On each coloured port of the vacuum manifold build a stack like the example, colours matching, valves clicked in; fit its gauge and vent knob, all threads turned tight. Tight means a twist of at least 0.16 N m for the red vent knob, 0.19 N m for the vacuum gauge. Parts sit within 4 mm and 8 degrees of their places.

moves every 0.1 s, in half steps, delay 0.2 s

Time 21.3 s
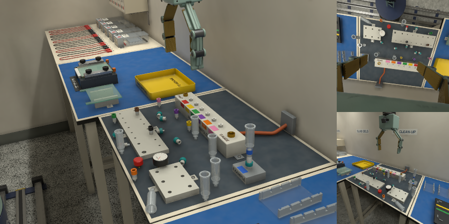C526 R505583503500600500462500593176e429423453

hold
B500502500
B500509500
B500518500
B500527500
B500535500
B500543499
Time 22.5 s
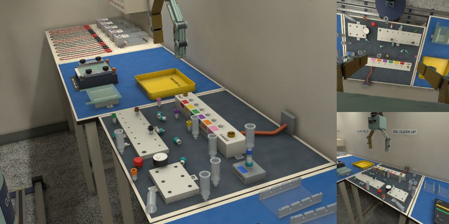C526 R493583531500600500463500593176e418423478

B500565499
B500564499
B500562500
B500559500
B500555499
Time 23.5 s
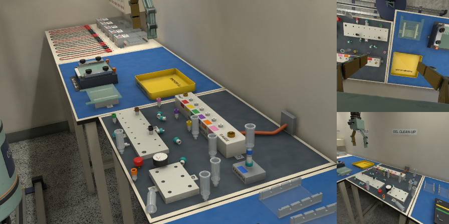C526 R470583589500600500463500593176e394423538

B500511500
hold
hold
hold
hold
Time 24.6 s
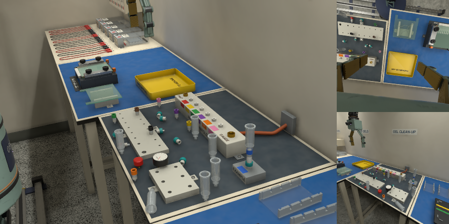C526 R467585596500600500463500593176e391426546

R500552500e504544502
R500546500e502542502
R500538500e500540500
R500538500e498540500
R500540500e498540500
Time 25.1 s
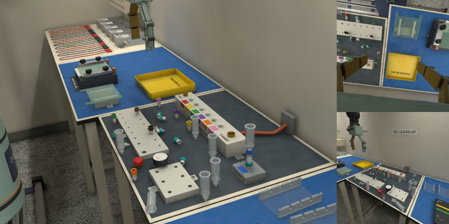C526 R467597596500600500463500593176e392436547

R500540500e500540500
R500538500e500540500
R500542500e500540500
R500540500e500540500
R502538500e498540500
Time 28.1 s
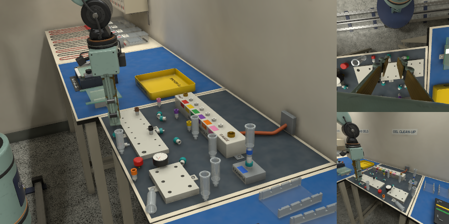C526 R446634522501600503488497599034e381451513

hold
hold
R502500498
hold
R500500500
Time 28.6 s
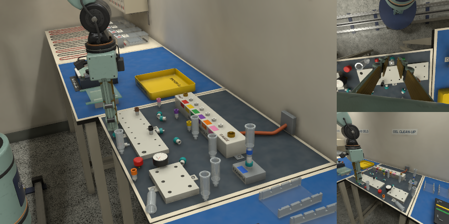C526 R445636519500600500488500599034e383451512

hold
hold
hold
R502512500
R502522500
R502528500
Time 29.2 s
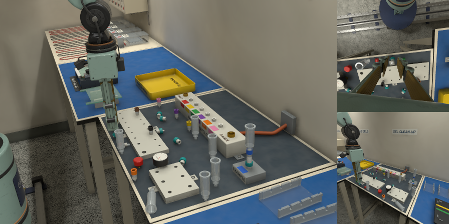C526 R445637519500600500488500599034e384452513

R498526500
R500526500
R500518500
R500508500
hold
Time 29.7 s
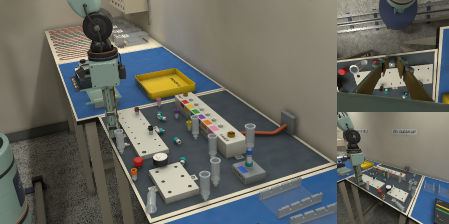C526 R445644519500600500488500599034e391455513

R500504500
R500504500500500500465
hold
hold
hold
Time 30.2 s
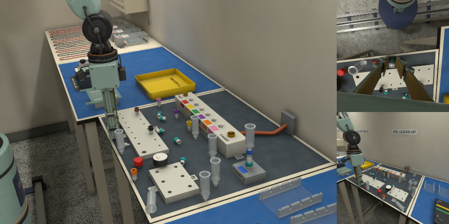C526 R445644519500600500488500599026e391455513

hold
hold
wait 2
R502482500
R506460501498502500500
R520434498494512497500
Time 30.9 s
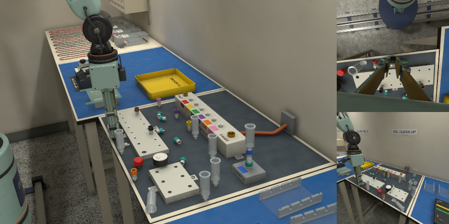C526 R445644519500600500488500599018e390454513

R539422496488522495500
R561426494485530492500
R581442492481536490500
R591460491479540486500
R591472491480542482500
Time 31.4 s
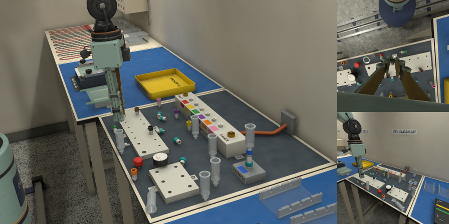C526 R455626518504600491507508599018e379450515

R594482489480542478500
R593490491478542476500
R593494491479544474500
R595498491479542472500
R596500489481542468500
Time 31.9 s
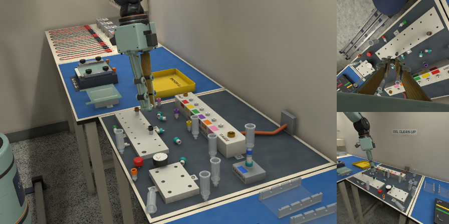C526 R480620515510595471547521586018e393456522

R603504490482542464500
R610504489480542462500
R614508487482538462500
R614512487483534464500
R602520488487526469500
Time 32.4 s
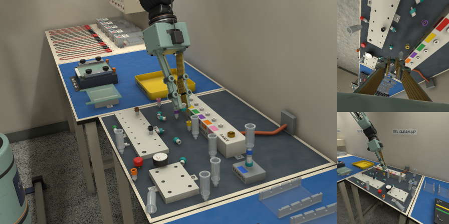C526 R507620512518585450582515555018e413468531

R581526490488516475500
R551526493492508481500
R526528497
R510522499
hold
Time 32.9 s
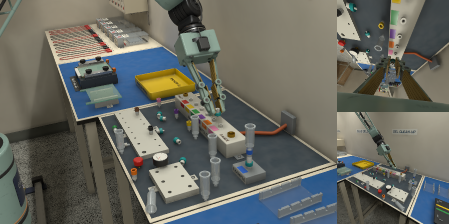C526 R529626509523575439593501536018e429480537

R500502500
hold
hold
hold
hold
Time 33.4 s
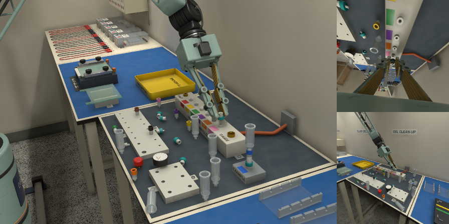C526 R530628509524575439593500537018e429480537

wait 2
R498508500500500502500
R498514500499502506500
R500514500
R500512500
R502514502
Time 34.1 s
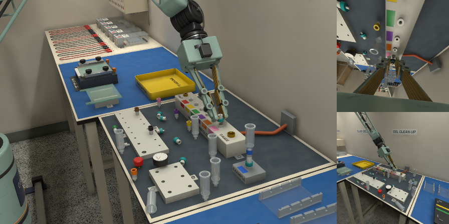C526 R529630509522576438593503536018e431482537

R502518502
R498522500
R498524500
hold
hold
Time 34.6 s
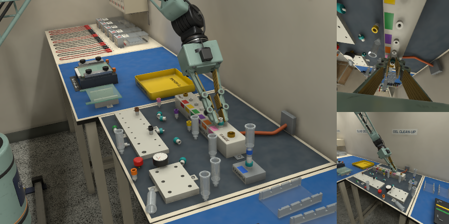C526 R529633509523574437593502537018e433484538

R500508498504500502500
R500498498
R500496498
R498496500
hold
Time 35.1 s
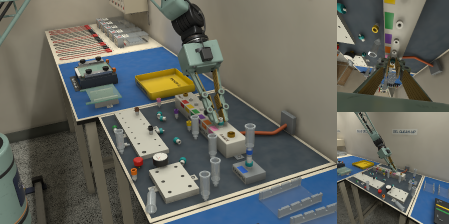C526 R530633509522576439593503537018e432483537

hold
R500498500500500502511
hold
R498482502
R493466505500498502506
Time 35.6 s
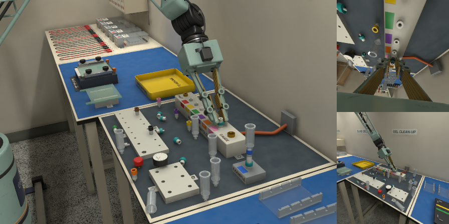C526 R529632509522576439593503537026e432483537

R476458518503484512500
R463464530506468525500
R452474535509458533500
R454488536510452537500
R454494534513450535500
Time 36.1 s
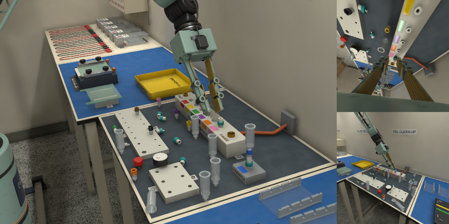C526 R522623515522581446581515556032e421474535

R459494532513450533500
R463496528513450531500
R465500527513448527500
R466498523514448525500
R468500523514450523500
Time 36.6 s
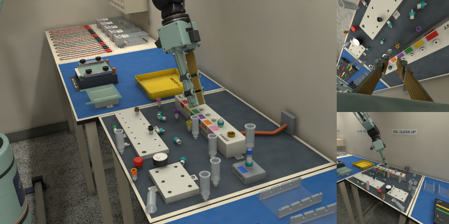C526 R512622523519591463544526586032e412467531

R472500523514450520500
R470500523514450518500
R470502521515450516500
R472504521515450514500
R472502519515452512500
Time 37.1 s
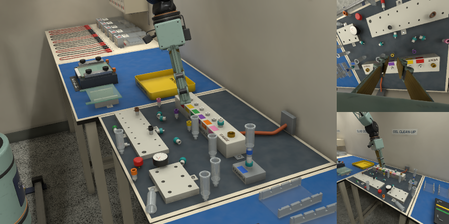C526 R503622530516597483488518598032e403461524

R472502521515452510500
R472504521515452508500
R472506521514452505500
R472506521514452503500
R472508521516454502500
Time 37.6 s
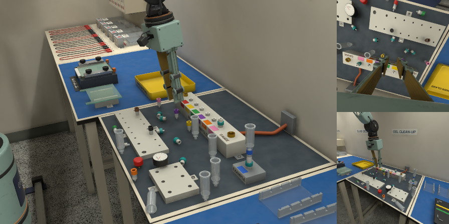C526 R495623535512599501445506583032e399458519

R470510519516454502500
R470512521516454500500
R470516523514456497500
R470520521515456495500
R472526521515458495500
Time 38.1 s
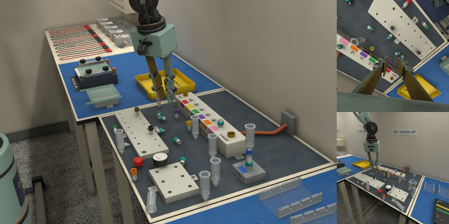C526 R487625541509598517417498555032e398458516

R474532519515460495500
R478534516513466495500
R483534510511474495500
R491530509508484497500
R495526510504492498500
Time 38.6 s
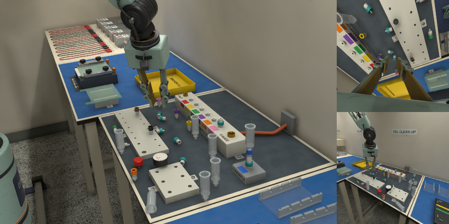C526 R481633546506595531402499522032e402460514

R497516506
R500508504
hold
R500500500
hold
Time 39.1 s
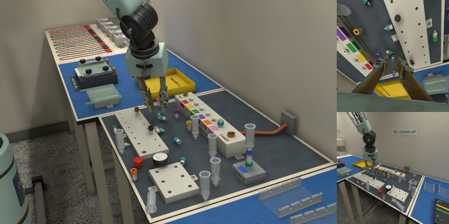C526 R480638548506594534401500516032e407462513

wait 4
R502510504
R501520508502498500500
R501526510
R501524508
R501522508
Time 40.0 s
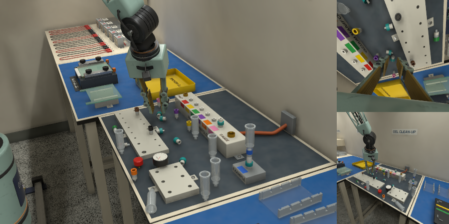C526 R480641549505594534401500516032e410464514

R501518506
hold
R500502500
hold
R500500500500500500468
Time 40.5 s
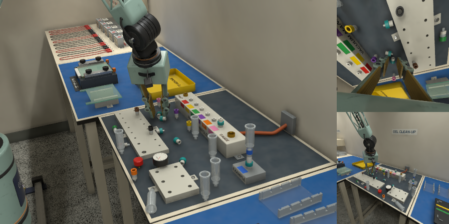C526 R480645551505594535401500516032e413466515

hold
hold
hold
hold
hold
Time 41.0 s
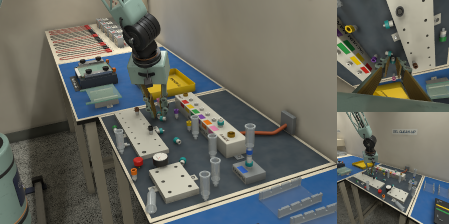C526 R480645551505594535401500516019e413466515

hold
hold
R504484498498500500500
R509466495494500497500
R515454487484496494500
R526454482475494491500
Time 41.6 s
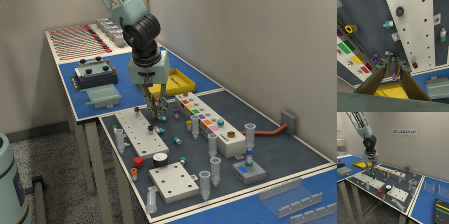C526 R481643550506594534401500516018e410464515

R528460483469492491500
R528466485467492489500
R528470485467492489500
R528472485467492491500
R528476485465492490500
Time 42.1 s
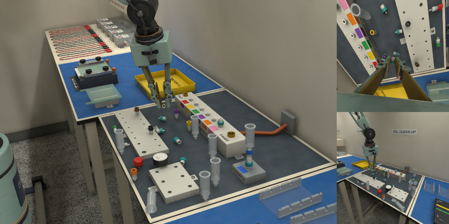C526 R486633546511598515401509509018e402460520

R530482485461490490500
R530484483459490490500
R534486481457490490500
R538488478451488491500
R543492474445488490500
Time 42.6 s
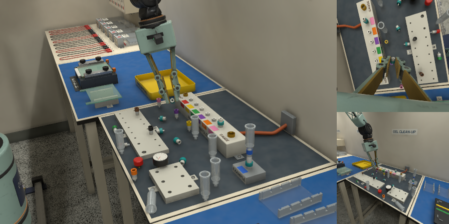C526 R494626541518597484402518496018e399460529

R551498471439488490500
R556502467433486489500
R560506464431486491500
R560506462432490493500
R560506462436492494500
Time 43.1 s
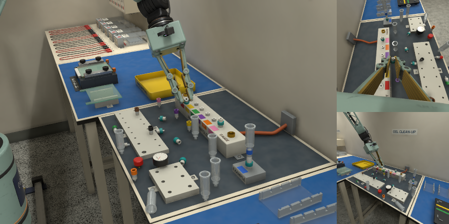C526 R508625532528574440405515473018e416475551

R560510460442492494500
R556512461452492495500
R539518472470494497500
R520522484486498499500
R507518493494498499500
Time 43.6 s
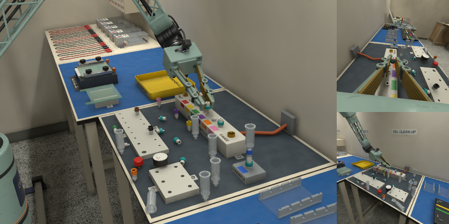C526 R522626522534540415407502464018e434494563

hold
R500504500
hold
hold
hold
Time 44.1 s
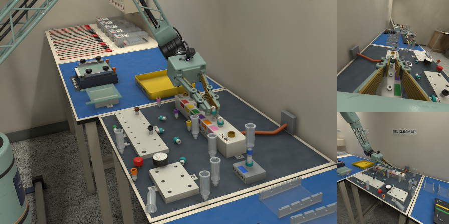C526 R525629520535534413407500463018e440501565

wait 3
R500506498
R500510498
R500512500
R500510500502500500500
R500514500
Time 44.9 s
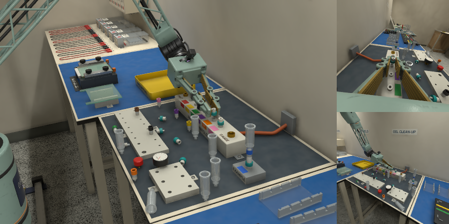C526 R525631520535534413407500463018e441502565

R500516500
R500522500
R500526498
R500524498
hold
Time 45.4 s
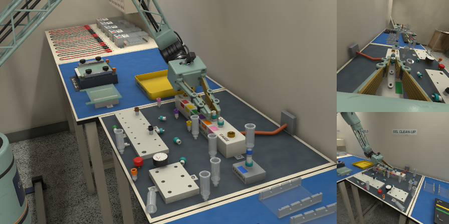C526 R525634520535534413407501463018e442504566

R500506498
R500496498
R500494498
hold
hold
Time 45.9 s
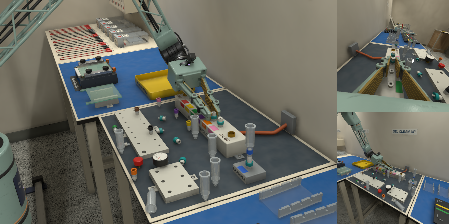C526 R525634520535535413407500463018e442503565

R500498500498500500511
R500496500498500500514
R500482500
R496466502502498504500
R481456512510496519500
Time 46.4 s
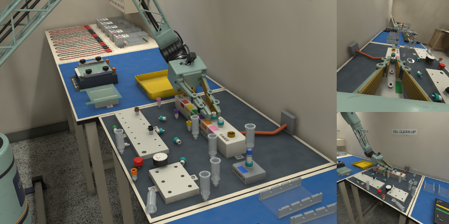C526 R525633520535535413407500463027e441502565

R461456524520494536500
R448470535530490545500
R442486538533488550500
R444494537535486552500
R450496533537484550500
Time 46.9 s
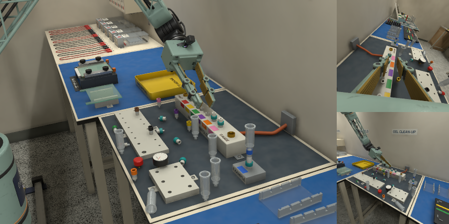C526 R516623526528557423413482455033e424482556

R453494529538482546500
R455496530538480544500
R457496528540480542500
R457498528542478542500
R455498528542478540500
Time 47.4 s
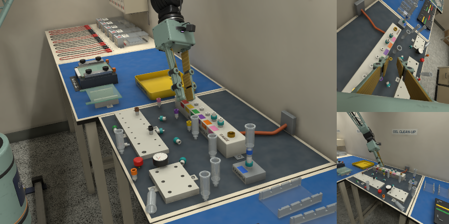C526 R503622535509585449435466432033e413470542

R453500529545476537500
R457508528547476535500
R466528521545476533500
R479552514543478528500
R489562505538482522500
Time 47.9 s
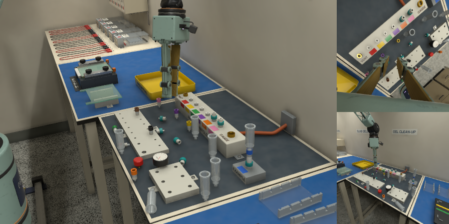C526 R491622542487598484463480409033e413468529

R496558498528488517500
R498548500517494510500
R496532500508498503500
R496514500
R498508500502500500500
